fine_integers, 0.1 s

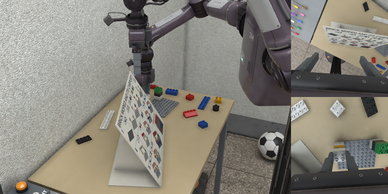R 469 -450 88, 0 0 -100, -50 -86 0, 31. L 483 -11 446, 0 0 -100, 0 -100 0, 110. Base. Camera 442 1041 902, 2 -87 -48, -100 -1 -1
46853,-45009,8842,-30298,8211,55,3054,48271,-1097,44573,-31394,12,26,11000,0,0,0

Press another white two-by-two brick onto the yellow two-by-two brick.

46864,-44986,8339,-30293,8195,55,31,48316,-1126,44547,-31398,13,44,11000,-1,1,-2
